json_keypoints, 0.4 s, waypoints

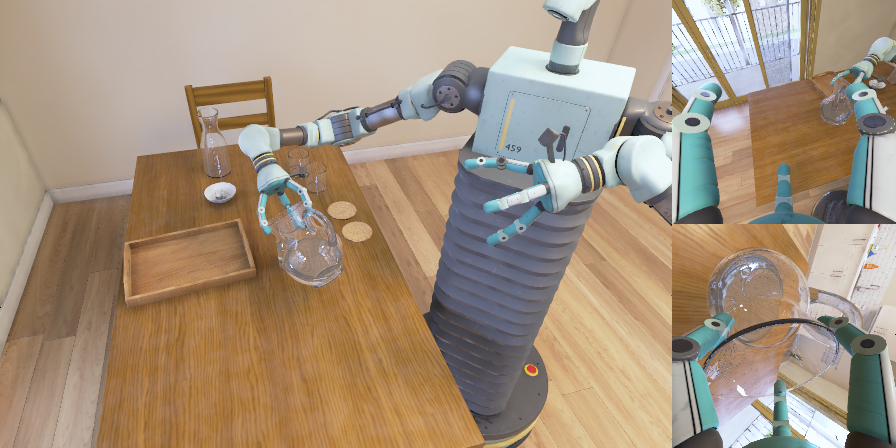R 386 -483 253, 38 74 -56, 60 26 75, 110, tips 0 -70 146, 47 20 148, -62 28 148. L 434 -22 519, 50 -79 -35, -70 -61 39, 142, tips 0 82 147, 71 -41 147, -71 -41 147. Camera 1119 88 1012, -66 -39 -64, -52 86 0
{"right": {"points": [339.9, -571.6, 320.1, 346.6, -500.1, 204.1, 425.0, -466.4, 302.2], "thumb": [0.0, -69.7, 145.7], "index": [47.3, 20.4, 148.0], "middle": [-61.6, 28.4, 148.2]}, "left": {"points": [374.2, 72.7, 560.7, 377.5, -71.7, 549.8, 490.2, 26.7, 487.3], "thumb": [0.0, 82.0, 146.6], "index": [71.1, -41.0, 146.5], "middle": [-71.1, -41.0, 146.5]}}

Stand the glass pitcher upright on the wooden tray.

{"right": {"points": [403.4, -582.6, 358.9, 415.5, -543.2, 232.3, 495.1, -502.7, 304.9], "thumb": [0.0, -40.1, 146.6], "index": [15.4, 8.7, 138.8], "middle": [-28.2, 16.2, 149.1]}, "left": {"points": [373.5, 73.5, 560.5, 376.8, -70.8, 549.9, 489.6, 27.4, 487.4]}}
